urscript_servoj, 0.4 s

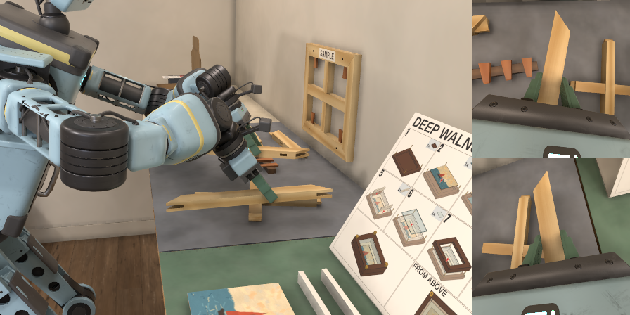R joints 104 66 -84 120 -128 67 61, 552 -311 66, 61 2 -80, 0 -100 -2, 35. L joints 89 5 -60 90 -144 92 45, 593 -43 83, 52 -19 -83, -35 -94 0, 35. Torso joints 420. Base. Camera 282 -1265 459, 20 93 -30, 98 -20 1
servoj([1.8153, 1.1504, -1.4734, 2.0911, -2.2297, 1.1650, 1.0662]) # right
rq_move(174) # right
servoj([1.5595, 0.0950, -1.0411, 1.5669, -2.5127, 1.5989, 0.7789]) # left
rq_move(174) # left
set_torso([0.420])
set_base([0.000, 0.000, 0.0000])

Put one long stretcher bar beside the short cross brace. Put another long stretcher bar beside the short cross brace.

servoj([1.7912, 1.2019, -1.5151, 2.0357, -2.3119, 1.1812, 1.2217]) # right
rq_move(202) # right
servoj([1.6136, -0.0466, -1.1774, 1.2813, -2.5554, 1.4527, 0.9035]) # left
rq_move(202) # left
set_torso([0.419])
set_base([0.000, 0.000, 0.0001])
